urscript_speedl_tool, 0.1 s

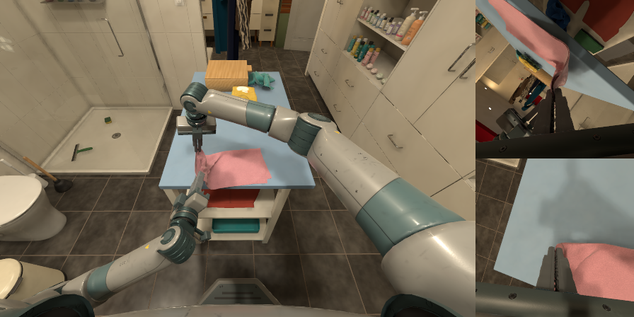R -163 548 512, -16 98 15, 97 13 19, 3. L -137 551 376, 5 26 96, -68 72 -16, 4. Base. Head 0 50. Camera 638, 0 77 64, 100 0 0

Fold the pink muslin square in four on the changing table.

speedl(in_tool([0.021, 0.067, -0.078, 0.17, 0.00, 0.03]), a=5) # right
rq_move(248) # right
speedl(in_tool([-0.004, -0.112, -0.005, -0.06, -0.06, 0.66]), a=5) # left
rq_move(254) # left
set_base([0.000, 0.000, 0.00])
set_head([0.00, 0.00])
